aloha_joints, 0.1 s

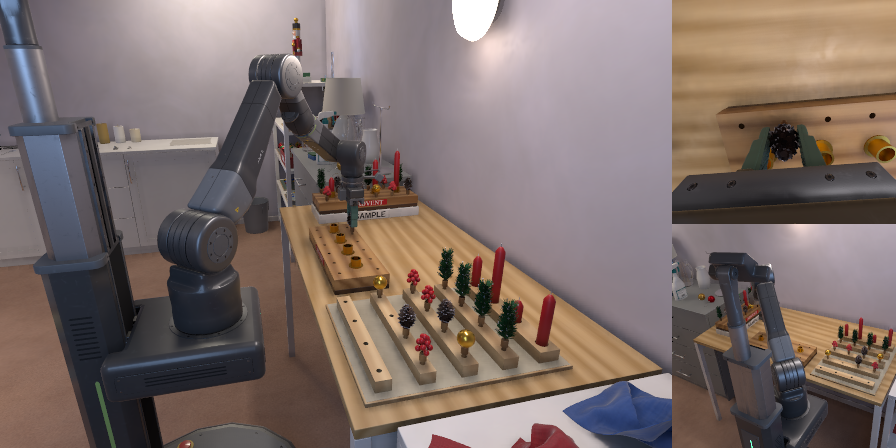R joints -49 51 69 0 59 49, 493 406 90, 0 0 -100, 0 -100 0, 33. Torso joints 410. Base. Camera 163 -826 550, 20 92 -35, 97 -22 -1
[-0.862, 0.890, 1.212, 0.002, 1.038, 0.858, 0.30, 0.410, 0.000, 0.000, 0.000]

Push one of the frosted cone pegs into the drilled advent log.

[-0.863, 0.901, 1.215, 0.003, 1.024, 0.858, 0.28, 0.410, 0.000, 0.000, 0.000]
